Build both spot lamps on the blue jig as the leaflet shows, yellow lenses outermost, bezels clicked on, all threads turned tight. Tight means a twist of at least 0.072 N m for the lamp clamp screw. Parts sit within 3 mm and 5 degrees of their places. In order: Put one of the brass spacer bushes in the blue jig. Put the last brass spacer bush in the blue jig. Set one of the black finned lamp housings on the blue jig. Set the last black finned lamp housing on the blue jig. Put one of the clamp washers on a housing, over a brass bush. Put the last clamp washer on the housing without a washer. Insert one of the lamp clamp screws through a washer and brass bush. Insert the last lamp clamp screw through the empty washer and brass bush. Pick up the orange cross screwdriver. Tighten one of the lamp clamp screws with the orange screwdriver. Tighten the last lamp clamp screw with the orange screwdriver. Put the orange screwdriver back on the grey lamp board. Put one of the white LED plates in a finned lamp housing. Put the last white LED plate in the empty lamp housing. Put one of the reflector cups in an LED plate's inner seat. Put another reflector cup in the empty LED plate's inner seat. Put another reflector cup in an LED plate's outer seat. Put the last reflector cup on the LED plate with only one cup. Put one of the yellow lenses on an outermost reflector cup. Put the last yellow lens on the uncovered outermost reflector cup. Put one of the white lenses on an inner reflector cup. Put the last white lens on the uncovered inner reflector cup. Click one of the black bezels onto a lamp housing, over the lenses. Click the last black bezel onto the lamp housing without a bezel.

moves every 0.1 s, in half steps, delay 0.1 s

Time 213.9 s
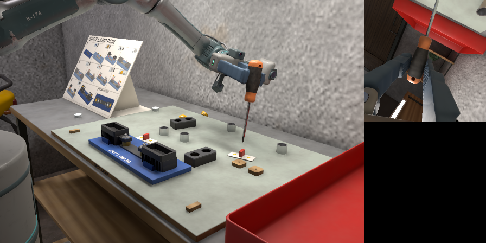C518 R549541457545508411587519545032e455483469

R549502509478446458500
R563516506485444460500
R568530503489446468500
R553538500494464481500
R532540497498484492500
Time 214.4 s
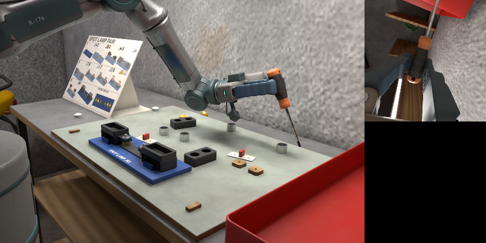C518 R565546459579475444559502581032e459488465

R514528497
R504514499500500502500
R498506498510500518500
R498502498522500534500
R496500499528500541500
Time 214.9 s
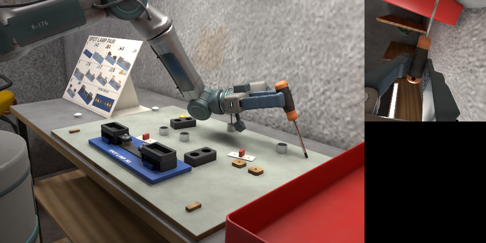C518 R568552459582483446555502583032e462492464

R494504501528500541500
R489508507525500537500
R484510510524500534500
R480512511521500530500
R480510511521500528500
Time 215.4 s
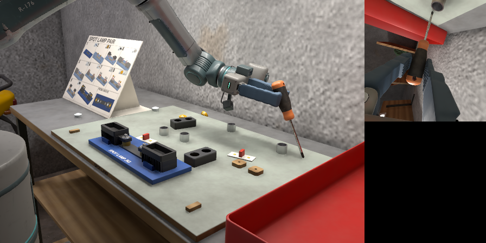C518 R566554460581523446555501583032e454474461

R478510511521500528500
R480510511521500528500
R480510511521500528500
R480512511519500529500
R480512511519500529500
